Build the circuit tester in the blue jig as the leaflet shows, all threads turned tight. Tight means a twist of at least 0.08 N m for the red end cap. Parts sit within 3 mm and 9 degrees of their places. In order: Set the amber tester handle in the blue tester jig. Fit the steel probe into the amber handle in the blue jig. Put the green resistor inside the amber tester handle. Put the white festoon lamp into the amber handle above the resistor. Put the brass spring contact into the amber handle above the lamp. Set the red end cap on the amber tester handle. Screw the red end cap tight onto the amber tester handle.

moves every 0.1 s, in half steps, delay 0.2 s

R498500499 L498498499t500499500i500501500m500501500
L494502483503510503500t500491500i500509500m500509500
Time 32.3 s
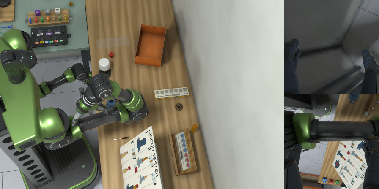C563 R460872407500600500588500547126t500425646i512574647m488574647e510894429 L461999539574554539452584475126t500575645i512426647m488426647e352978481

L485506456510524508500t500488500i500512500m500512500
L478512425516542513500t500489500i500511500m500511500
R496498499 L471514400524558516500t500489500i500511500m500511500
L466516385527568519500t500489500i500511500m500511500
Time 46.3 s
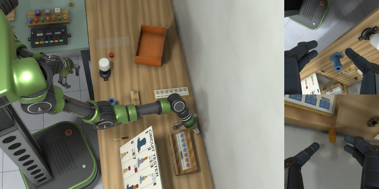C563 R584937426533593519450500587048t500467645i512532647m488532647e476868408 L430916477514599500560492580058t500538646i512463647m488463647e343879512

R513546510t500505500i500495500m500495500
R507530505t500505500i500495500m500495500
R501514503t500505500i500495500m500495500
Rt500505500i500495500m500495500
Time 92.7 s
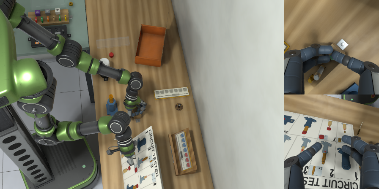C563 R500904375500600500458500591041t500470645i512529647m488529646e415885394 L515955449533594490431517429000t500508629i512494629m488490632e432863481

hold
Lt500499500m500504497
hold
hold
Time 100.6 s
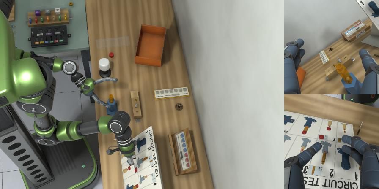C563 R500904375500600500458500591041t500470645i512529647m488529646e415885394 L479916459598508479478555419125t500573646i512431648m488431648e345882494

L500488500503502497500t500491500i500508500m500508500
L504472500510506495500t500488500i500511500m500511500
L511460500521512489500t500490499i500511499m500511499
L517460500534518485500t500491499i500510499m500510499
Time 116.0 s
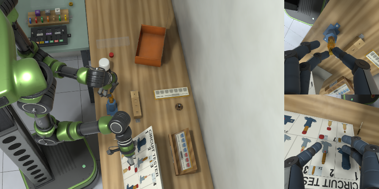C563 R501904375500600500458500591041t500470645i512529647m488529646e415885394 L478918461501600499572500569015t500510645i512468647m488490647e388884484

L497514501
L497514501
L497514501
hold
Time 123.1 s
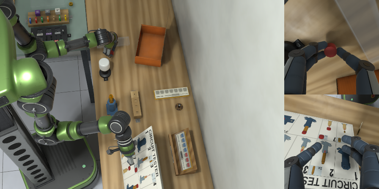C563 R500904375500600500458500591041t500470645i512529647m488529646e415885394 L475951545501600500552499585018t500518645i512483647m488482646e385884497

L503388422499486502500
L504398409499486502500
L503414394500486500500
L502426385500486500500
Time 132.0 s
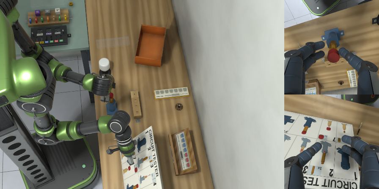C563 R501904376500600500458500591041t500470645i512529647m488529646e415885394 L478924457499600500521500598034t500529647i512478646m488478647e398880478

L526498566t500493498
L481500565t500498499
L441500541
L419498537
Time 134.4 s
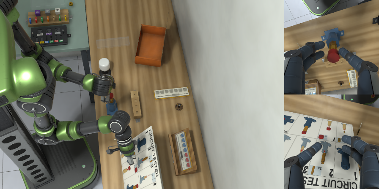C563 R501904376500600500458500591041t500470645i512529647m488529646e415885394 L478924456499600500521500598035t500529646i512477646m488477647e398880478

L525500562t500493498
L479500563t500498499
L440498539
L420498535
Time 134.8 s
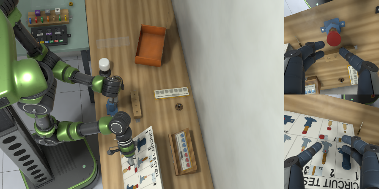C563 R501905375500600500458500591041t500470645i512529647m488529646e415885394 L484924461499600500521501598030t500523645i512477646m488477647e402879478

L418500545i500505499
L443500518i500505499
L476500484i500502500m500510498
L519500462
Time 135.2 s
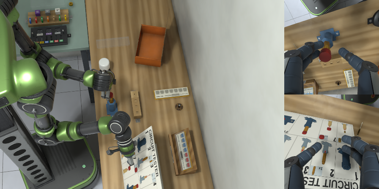C563 R500904375500600500458500591041t500470645i512529647m488529646e415885394 L473924466500600499521501598033t500523645i512477647m488471648e391883483

L546500464m500502499
L543500478
hold
hold
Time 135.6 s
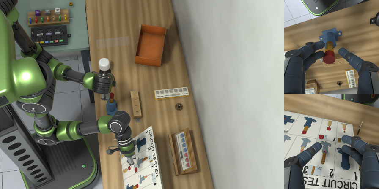C563 R501904375500600500458500591041t500470645i512529647m488529646e415885394 L478924461499600500521500598029t500523645i512477647m488477646e397881480

hold
hold
hold
hold
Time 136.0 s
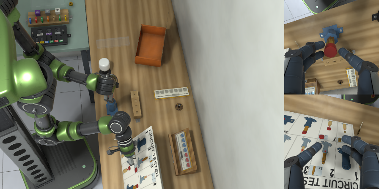C563 R500904375500600500458500591041t500470645i512529647m488529646e415885394 L479924460500600500521500598029t500523645i512477647m488477646e397881479

L500500500t500496501i500505500m500504501
L500502500
Lt500496500i500505500m500504500
Lt500494500i500505500m500506500
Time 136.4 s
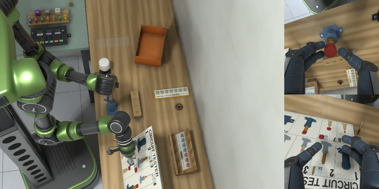C563 R501905375500600500458500591041t500470645i512529647m488529646e415885394 L479924460499600500521500598024t500521646i512481647m488480647e398881479

Lt500497500i500501500m500506500
Lt500499499i500502499m500501499
Lt500492496i500507497m500506497
Lt500485494i500512496m500510496
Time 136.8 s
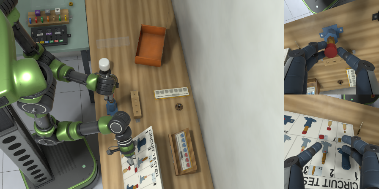C563 R500904375500600500458500591041t500470645i512529647m488529646e415885394 L479925460500600500521501598020t500519646i512482647m488482647e398881479

Lt500481492i500514495m500514495
Lt500483493i500514495
hold
Lm500514495
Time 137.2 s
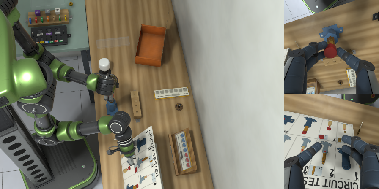C563 R501904375500600500458500591041t500470645i512529647m488529646e415885394 L479925460499600499521501598017t500517645i512483646m488483646e398881479

L497498501500510500500
L497500501500524500500
L497500501500538500500
L497500501501548498500
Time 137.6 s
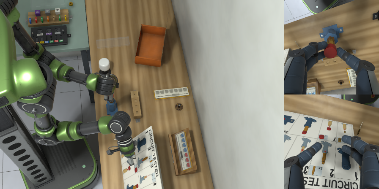C563 R501904375500600500458500591041t500470645i512529647m488529646e415885394 L479925460499600499526501597017t500517645i512483646m488483646e397881479

L497500501501550498500
L497500501501552498500
L499498502500552500500
L499498502500552500500
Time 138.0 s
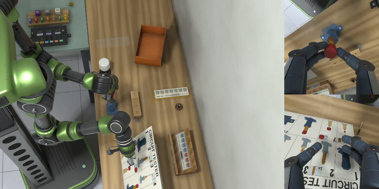C563 R500904375500600500458500591041t500470645i512529647m488529646e415885394 L479925460499600500551501586017t500517645i512483646m488483646e393882481

L499498502501550498500
L497498501501550498500
L497498501501550498500
L497500501500552500500
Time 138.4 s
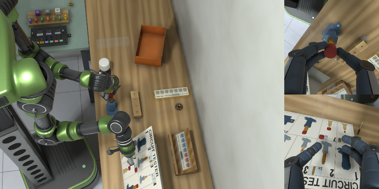C563 R501904375500600500458500591041t500470645i512529647m488529646e415885394 L479925460499600500574501567017t500517645i512483646m488483646e389884483

L497500501500552500500
L497498501499552497500
L497498501499550497500
L497498501499550497500
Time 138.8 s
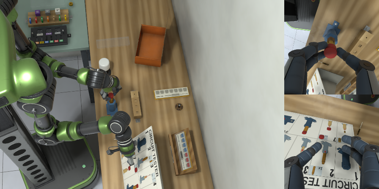C563 R501904375500600500458500591041t500470645i512529647m488529646e415885394 L479925460499600500590501543017t500517645i512483646m488483646e385884485

L498498499500550500500
L498498499500552500500
L499498502501546498500
L497498501500494500500
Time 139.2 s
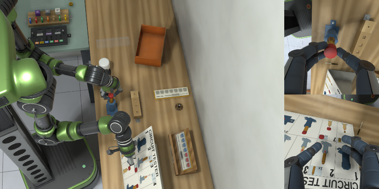C563 R501904375500600500458500591041t500470645i512529647m488529646e415885394 L479925460499600500599501515017t500517645i512483646m488483646e383885487

L497498501500478500500
hold
hold
hold
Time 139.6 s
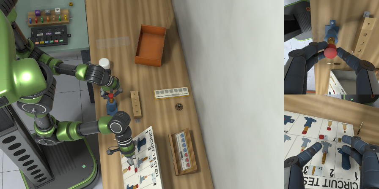C563 R501904375500600500458500591041t500470645i512529647m488529646e415885394 L479925460499600500598501517017t500517645i512483646m488483646e383885487

hold
L497498501500510500500
L497498501500518500500
L497500501501518498500
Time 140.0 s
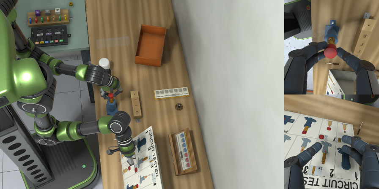C563 R501904375500600500458500591041t500470645i512529647m488529646e415885394 L479925460499600500599501517017t500517645i512483646m488483646e383885487

hold
hold
L497498501500502500500
hold
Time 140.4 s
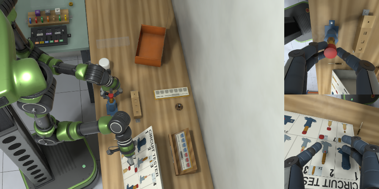C563 R500904375500600500458500591041t500470645i512529647m488529646e415885394 L479925460499600500600501510017t500517645i512483646m488483646e382885487

hold
hold
L497498501500508500500
L497498501501514498500
L497500501501514498500
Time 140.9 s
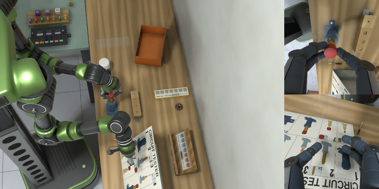C563 R501904375500600500458500591041t500470645i512529647m488529646e415885394 L479925460499600500600501509017t500517645i512483646m488483646e383885487

L497500501500510500500
hold
hold
hold
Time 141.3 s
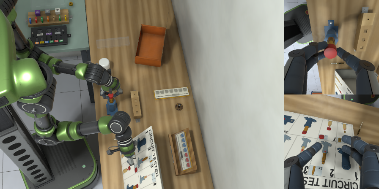C563 R501904375500600500458500591041t500470645i512529647m488529646e415885394 L479925460499600500600501503017t500517645i512483646m488483646e382885487

Lt500488496i500511496m500511496
Lt500496499i500504499m500504499
Lt500501500i500499500m500499500
Lt500502500i500498500m500498500
Lt500503500i500497500m500497500
Lt500504500i500496500m500496500
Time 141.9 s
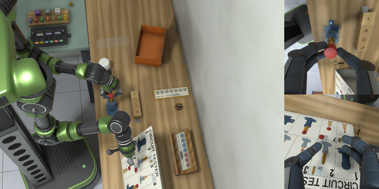C563 R501904375500600500458500591041t500470645i512529647m488529646e415885394 L479925460498600500600502502021t500519645i512481647m488481647e382885487

Lt500512500i500489500m500488500
Lt500510500
Lm500493500
hold
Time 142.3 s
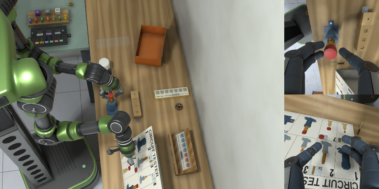C563 R501904375500600500458500591041t500470645i512529647m488529646e415885394 L479925460498600500600502502040t500529645i512473647m488472647e382885488

Lt500501500
hold
L498494499
L494472500
L488448497
L469428492499500497500
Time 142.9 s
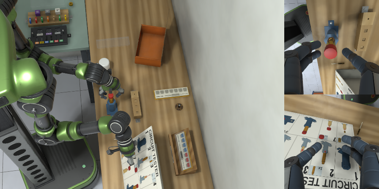C563 R501904375500600500458500591041t500470645i512529647m488529646e415885394 L479925460498600500600502502044t500531645i512470647m488470647e382885487

L449420486
L438422484
L437428486
L442438488500500500500
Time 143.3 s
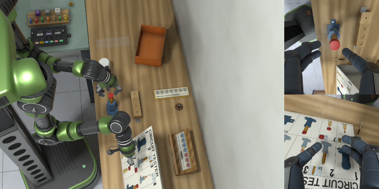C563 R501904375500600500458500591041t500470645i512529647m488529646e415885394 L474913458500600500600500502045t500531645i512470647m488470647e380885488

L454450491
L469468492
L483484495500500500500
L492494499
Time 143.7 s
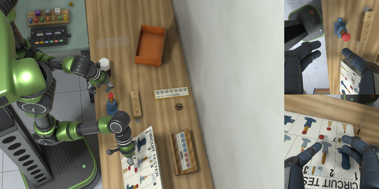C563 R500904375500600500458500591041t500470645i512529647m488529646e415885394 L466904456500600500600500502045t500531645i512470647m488470647e377885489

hold
hold
hold
hold
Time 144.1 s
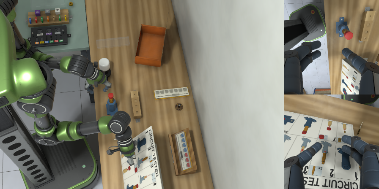C563 R501904375500600500458500591041t500470645i512529647m488529646e415885394 L465903456500600500600500502045t500531645i512470647m488470647e377885489

hold
hold
hold
hold
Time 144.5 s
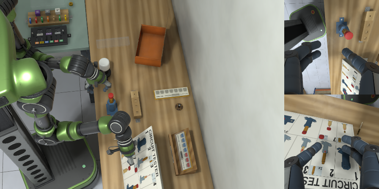C563 R501904375500600500458500591041t500470645i512529647m488529646e415885394 L465903456500600500600500502045t500531645i512470647m488470647e377885489

hold
hold
hold
hold
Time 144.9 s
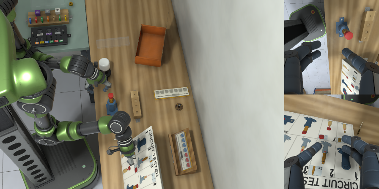C563 R501904375500600500458500591041t500470645i512529647m488529646e415885394 L465903456500600500600500502045t500531645i512470647m488470647e377885489

done
